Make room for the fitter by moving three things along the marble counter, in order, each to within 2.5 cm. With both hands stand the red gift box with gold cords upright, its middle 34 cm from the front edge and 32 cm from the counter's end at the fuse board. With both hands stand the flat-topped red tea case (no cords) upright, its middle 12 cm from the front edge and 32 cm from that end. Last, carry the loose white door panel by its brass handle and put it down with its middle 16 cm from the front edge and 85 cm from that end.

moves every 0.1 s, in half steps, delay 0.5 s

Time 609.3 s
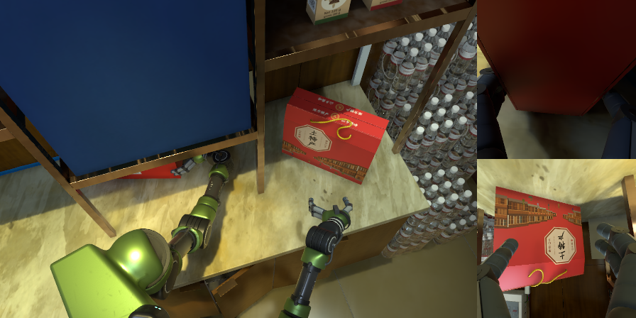C559 R561839403496560580400502493102t500440645i512559647m488559647e511826280 L419874472408538504503497600111t500562647i512434647m488434647e446831370

L586498427500516500500
L586498427500514500500
L585498424500514500500
L584498423500514500500
L582498422500514500500
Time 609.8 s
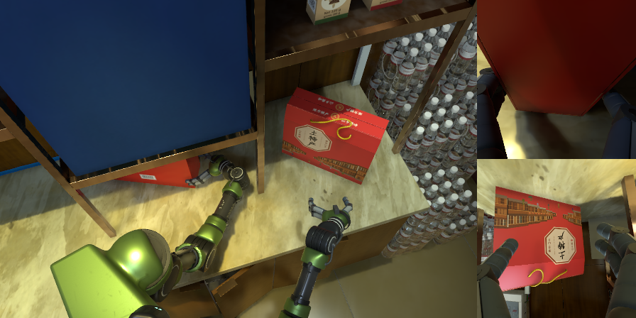C559 R561839404496560580400502493102t500440645i512559647m488559647e511826280 L435874461409538515515497599111t500562647i512435647m488434647e447837358

L580498421500514500500
L579498420500514500500
L579498420500514500500
L577498419500514500500
L577498419500514500500
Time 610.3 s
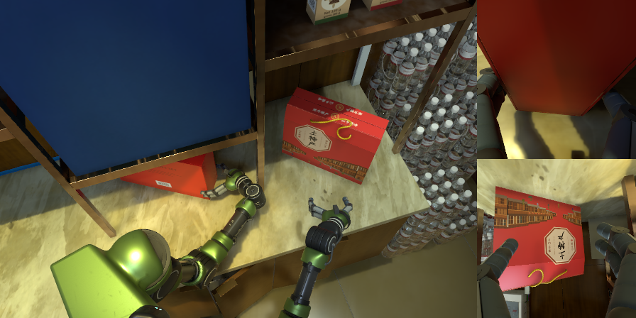C559 R561839404496560580400502493102t500440645i512559647m488559647e511826281 L454874445411538526527497596111t500562647i512435647m488434647e448842344

L574498419500512500500
L573498421500512500500
L568498430500510500500
L564498439
L557498453
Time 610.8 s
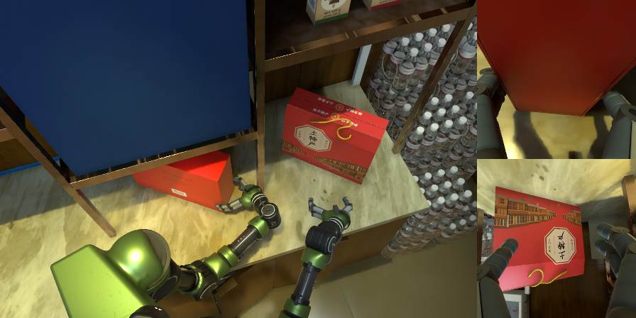C559 R561839404496560580400502493102t500440645i512559647m488559647e511826281 L471874430414538535536497593111t500562647i512435647m488434647e447843336

L554498466
L545496482500498500500
L536496492500496500500t500480502i500520503m500522503
L525496498t500493501i500507501m500507501
Lt500501500i500499500m500499500
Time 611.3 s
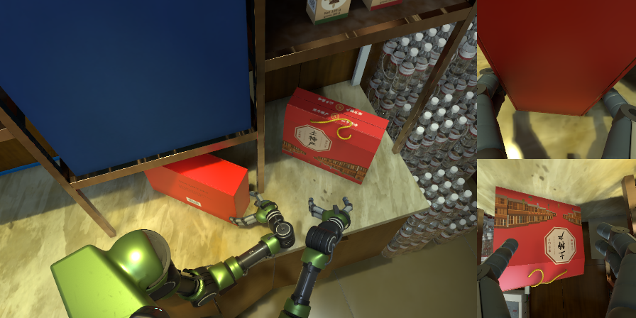C559 R561839404496560580400502493102t500440645i512559647m488559647e511826281 L485874416417538541543497590111t500562647i512435647m488434647e450843333

Lt500502500i500498500m500498500
Lt500503501i500497501m500497501
Lt500503501i500497501m500496501
L499498497t500509500i500495500m500496500
Lt500510499i500496500m500497500
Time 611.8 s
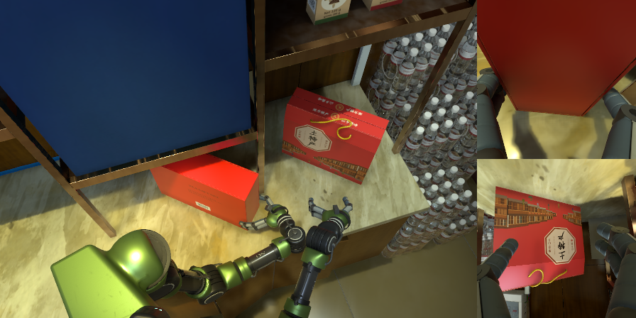C559 R561839404496560580400502493102t500440645i512559647m488559647e511826281 L493874413416538540542497591112t500563646i512434647m488433647e456842335

R499498497 Lt500506499
hold
Lt500499500i500501500
L499498497
L501498496
